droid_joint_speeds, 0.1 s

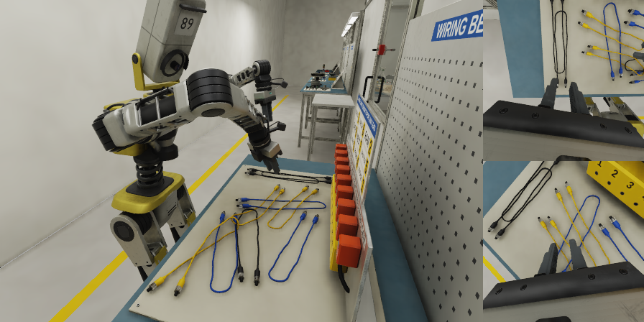R joints 113 8 -115 107 84 -43 49, 405 95 146, 28 39 -88, 82 -58 0, 24. L joints 147 86 -120 126 -76 99 -151, 331 340 261, 19 -4 -98, -22 -98 0, 24. Torso joints 443. Base. Camera 553 -764 530, -27 88 -38, 95 30 0

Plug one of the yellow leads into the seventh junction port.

[-0.54, -0.63, 0.23, -0.96, 0.53, -0.10, -1.44, 0.78, 0.00, -0.01, 0.00, -0.01, 0.01, 0.00, 0.00, 0.78, -0.003, 0.000, 0.000, 0.00]
